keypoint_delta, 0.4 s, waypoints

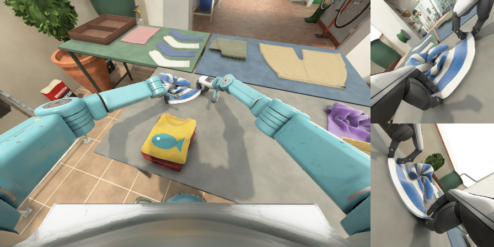R 96 506 591, -11 91 41, -68 -37 63, 10, tips 16 35 124, 21 62 125, 4 59 125. L -105 514 510, 0 100 8, -1 8 -100, 11, tips 15 -33 125, 21 -59 126, 4 -60 126. Base. Head 0 56. Camera 1332, 0 83 56, 100 0 0

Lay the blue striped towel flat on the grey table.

R500500500493496507507504494t499507500i500492500m500492500 L500502503500499510500500487t500493500i500506499m500508500 B500500500 E500499
